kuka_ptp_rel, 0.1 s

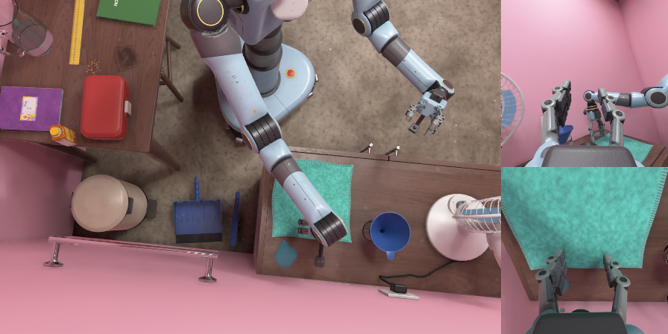R joints 58 9 52 6 -107 -143, 636 -332 834, -2 0 -100, 68 73 -1, 64. L joints 36 -3 65 125 -80 -104, 584 38 1053, 9 -79 61, -94 -26 -20, 48. Torso joints 379. Camera 497 -477 2055, -11 9 -99, 64 77 0

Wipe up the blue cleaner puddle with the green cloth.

R: PTP_REL {A1 -0.41, A2 -0.09, A3 -0.10, A4 -0.01, A5 0.52, A6 0.06}
